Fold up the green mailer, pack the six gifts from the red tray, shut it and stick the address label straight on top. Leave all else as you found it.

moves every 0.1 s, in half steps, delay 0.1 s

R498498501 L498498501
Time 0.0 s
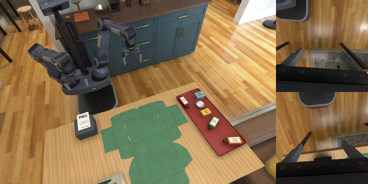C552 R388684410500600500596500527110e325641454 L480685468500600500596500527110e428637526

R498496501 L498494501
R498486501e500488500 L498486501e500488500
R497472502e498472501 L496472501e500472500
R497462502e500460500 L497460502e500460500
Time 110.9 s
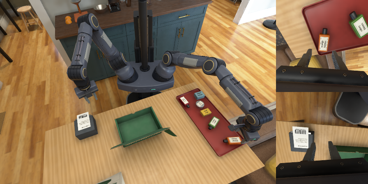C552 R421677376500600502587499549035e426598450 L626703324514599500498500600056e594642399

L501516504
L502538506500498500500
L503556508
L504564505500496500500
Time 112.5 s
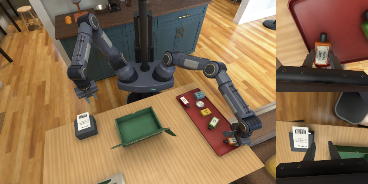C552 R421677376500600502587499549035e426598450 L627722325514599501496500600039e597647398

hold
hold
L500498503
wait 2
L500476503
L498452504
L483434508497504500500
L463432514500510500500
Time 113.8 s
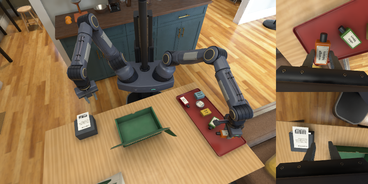C552 R421677376500600502587499549035e426598450 L610707331514599498512501599039e594630406

L379484548501534502500
L379484548500532500500
L377484547500532500500
L378484546501532502500
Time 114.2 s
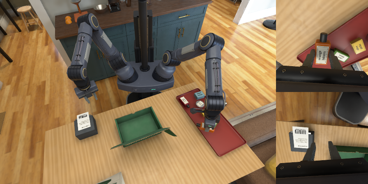C552 R421677376500600502587499549035e426598450 L587704340513599495533500594039e589617415

L380484545501532502500e480478516
L381484546500532500500
L382484545500532500500
L377484545501534502500
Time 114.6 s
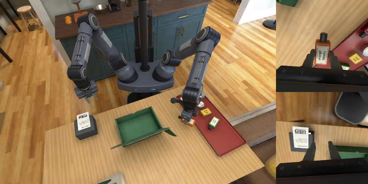C552 R421677376500600502587499549035e426598450 L558701350512599491557500582039e583611419

L380484542501532502500
L379486535500532500500
L382488512500532500500e461512464
L385492487500534500500
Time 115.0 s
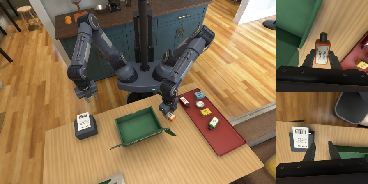C552 R421677376500600502587499549035e426598450 L532698358510599489575500566039e575609419

L383496465501534502500
L385498449500534500500
L390502442498532501500
L395506446498530501500
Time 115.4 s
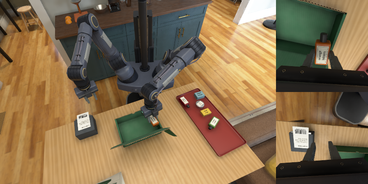C552 R421677376500600502587499549035e426598450 L507698349507599488589499545039e563616406

L432516462498520501500
L470526485
L496518495498502501500
hold
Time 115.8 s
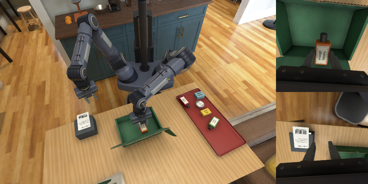C552 R421677376500600502587499549035e426598450 L494702343505599487594500534039e551623398

L503498500
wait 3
L504498502
hold
L504498502
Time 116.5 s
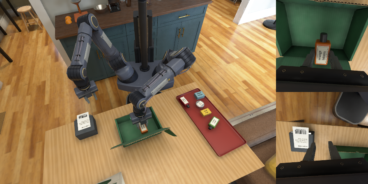C552 R421677376500600502587499549035e426598450 L494702342505599487594500534039e551624397

hold
hold
hold
L501516502e504510492
L500536503e502516486
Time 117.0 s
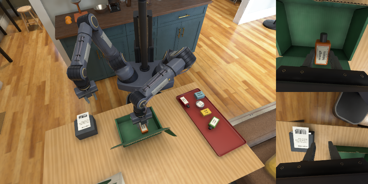C552 R421677376500600502587499549035e426598450 L495702342505599487594500534039e551624397

L500554503e498520484
L501560504e495522484
L502558503e496524485
L501548502
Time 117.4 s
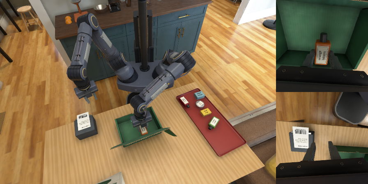C552 R421677376500600502587499549035e426597450 L494713343505599487594500534039e551628394

L501536502
L500526503498500501510
L501512502498500501509
L501502502
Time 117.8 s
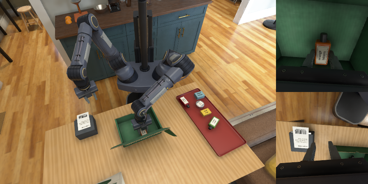C552 R421677376500600502587499549035e426598450 L494722343504599487594500534039e550631392

hold
hold
hold
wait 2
L501476502
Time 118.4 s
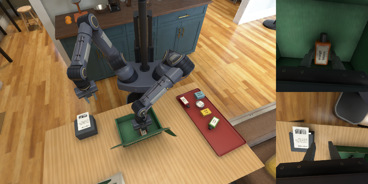C552 R421677376500600502587499549035e426598450 L494722343504599487594501534048e550631392

L501450502
L501424502
L504410505500500500530
L515412509e520470522
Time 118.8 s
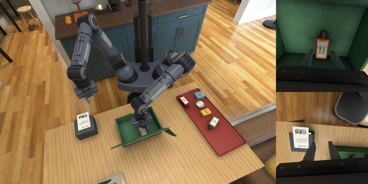C552 R421677376500600502587499549035e426598450 L495713343504599486594501534048e551627395

L532428518502500499500
L567456536503500500500
L599482554504500502500
L618496562506500501500
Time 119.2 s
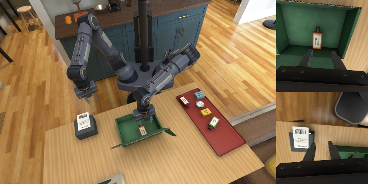C552 R421677376500600502587499549035e426598450 L502698347504599487594500533059e559619402

L620500560506500501500
L623504555507500502500e583472569
L626506548e576478570
L630510537506500501500
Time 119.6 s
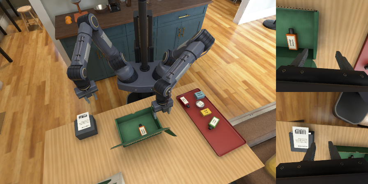C552 R421677376500600502587499549035e426598450 L527698359503600491594500533078e577611416

L630512532506500501500
L631512526506500501500
L631512526504500502500
L634512526504500502500
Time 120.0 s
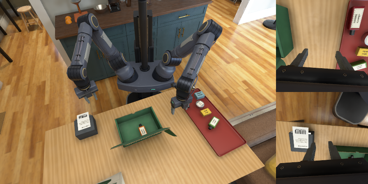C552 R421677376500600502587499549035e426598450 L555701366502600494594500533078e588608431

L631512526506500501500
L627512524506500501500
L627514524506500501500e527508524
L606510520
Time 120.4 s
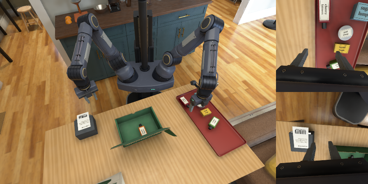C552 R421677376500600502587499549035e426598450 L583704371500600498594501533078e593607440

L578508517503500500500
L540502509
hold
hold
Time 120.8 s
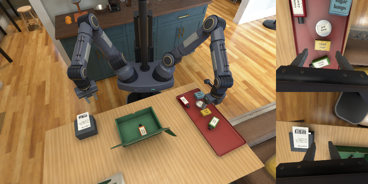C552 R421677376500600502587499549035e426598450 L601706374499600500594501533078e597608443

hold
hold
hold
L497500502
L496500501
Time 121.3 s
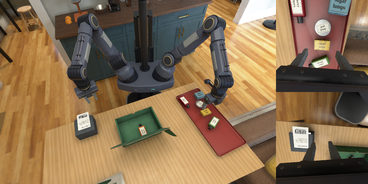C552 R421677376500600502587499549035e426598450 L601705374500600500594500533078e597608443

hold
hold
hold
L501516502
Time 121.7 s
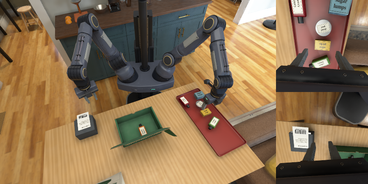C552 R421677376500600502587499549035e426598450 L600706374500600500594500533078e597608443

L501538502
L500556500
L500564500
L500564503
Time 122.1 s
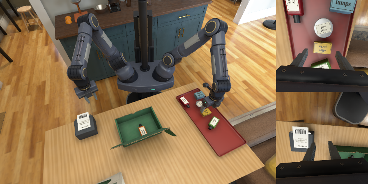C552 R421677376500600502587499549035e426598450 L600715374500600500594500533078e599611439

L500556503500500500476
L500530500
L498510501
hold
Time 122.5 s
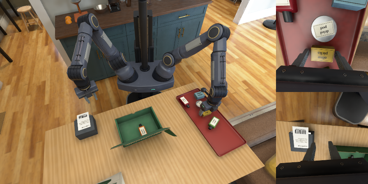C552 R421677376500600502587499549035e426598450 L601725374499600500594500533067e602615434

hold
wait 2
L500498500499500498495
hold
L500498503500500500500
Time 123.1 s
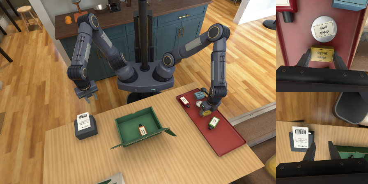C552 R421677376500600502587499549035e426598450 L600725374500600500594500533058e602615434

L500498503
L500494500
L498476501
L497452502
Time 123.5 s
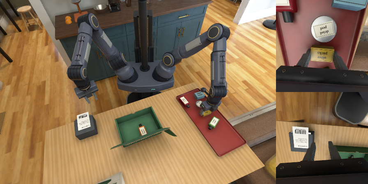C552 R421677376500600502587499549035e426598450 L601724374500600500594500533058e602615434

L488430502
L470422498
L431438496e477480516
L395464494
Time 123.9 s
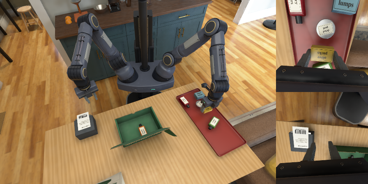C552 R421677376500600502587499549035e426598450 L597711374500600500594500533058e598609440

L373476491
L366478492
L363478492
L364478490
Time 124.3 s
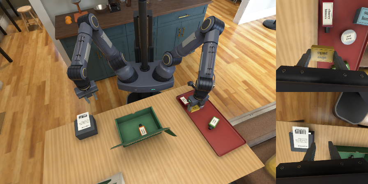C552 R421677376500600502587499549035e426598450 L572705372500600500594500533058e592607437

L363478492e473508447
L364478490e467512442
L367480491e456514438
L367484491e446514436
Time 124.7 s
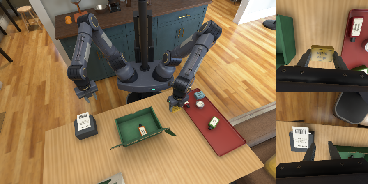C552 R421677376500600502587499549035e426598450 L543700369500600500594500533058e586609426

L363488492e435518434
L363492492e425522435
L364498490e417526438
L379506492e418528445
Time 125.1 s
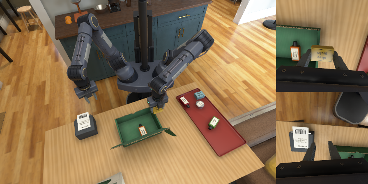C552 R421677376500600502587499549035e426598450 L514698367500600500594500533058e572612412

L418520496
L466530499
L494522499
hold
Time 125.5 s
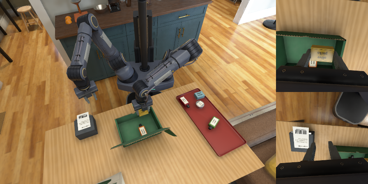C552 R421677376500600502587499549035e426598450 L496701366500600500594500533058e559617404

hold
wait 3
L504498502
hold
hold
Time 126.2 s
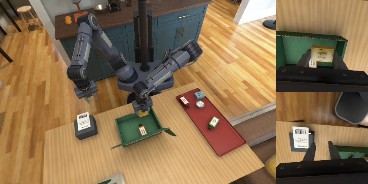C552 R421677376500600502587499549035e426598450 L496703366500600500594500533058e559617403

hold
L502518503
L502538503
L501558502
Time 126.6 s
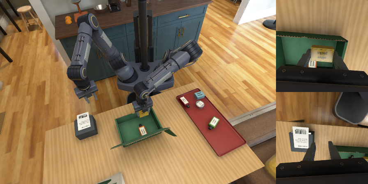C552 R421677376500600502587499549035e426598450 L496705366500600500594500533058e559618403

L501570502
L500568503
L500558503e493526478
L500538500e496520483
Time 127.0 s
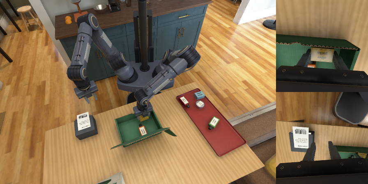C552 R421677376500600502587499549035e426598450 L496720366500600500594500533058e557622399

L501526502500498500510e497514490
L501514502500498500508
hold
hold
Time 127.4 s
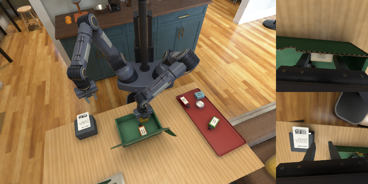C552 R421677376500600502587499549035e426598450 L496725366500600500594500534067e556626396

hold
hold
hold
hold
L502478503
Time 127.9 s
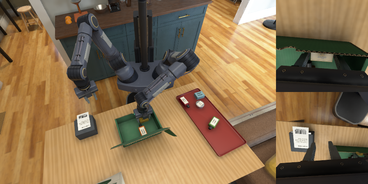C552 R421677376500600502587499549035e426598450 L496725366500600500594500534066e556626396

L502454503
L500430503
L501414502
L504408502
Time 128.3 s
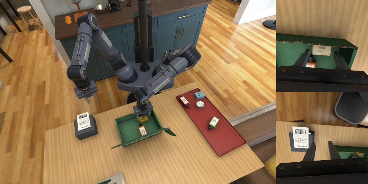C552 R421677376500600502587499549035e426598450 L496714366500600500594500534066e557622399

L515412506500500500506e524472530
L547440514e545474533
L585468519e565472546
L608490526e573470557
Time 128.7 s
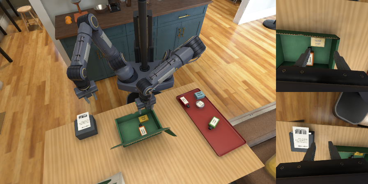C552 R421677376500600502587499549035e426598450 L503699367500600500594500534071e563615407

L622498531e576472567
L627502531e571474573
L622506531e559478573
L625510531e551480577
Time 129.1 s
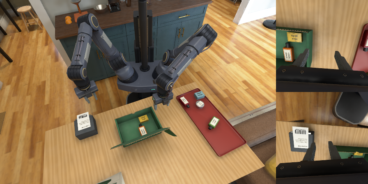C552 R421677376500600502587499549035e426598450 L528698374499600500594501534072e579609421

L625512531
L623512530
L625512531
L622512531
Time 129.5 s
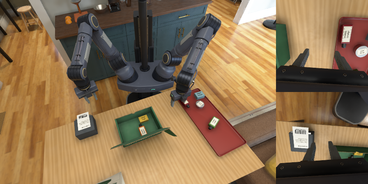C552 R421677376500600502587499549035e426598450 L555701380499600500594501534072e588604438

L622512531
L622512531
L622512531
L601510524
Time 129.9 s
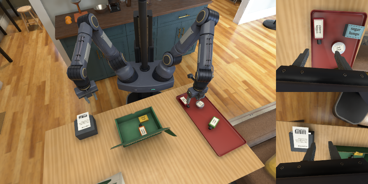C552 R421677376500600502587499549035e426598450 L582704386499600500594501534072e589602450

L573506518
L540502512
hold
hold
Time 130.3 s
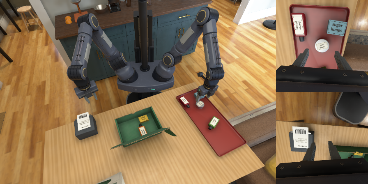C552 R421677376500600502587499549035e426598450 L595706390500600500594500534072e589601453

hold
hold
hold
L497500500
hold
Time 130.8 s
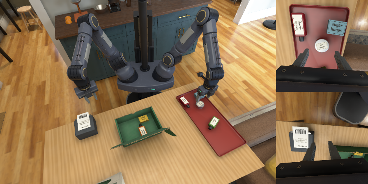C552 R421677376500600502587499549035e426598450 L595705390500600500594500534072e589601453

hold
hold
L500512503
L500528503
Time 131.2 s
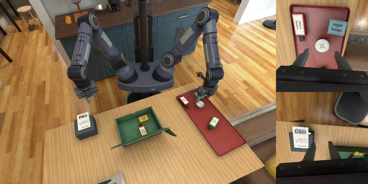C552 R421677376500600502587499549035e426598450 L594706389500600500594500534072e589601453

L501542502
L500548500
L500548500
L500546500
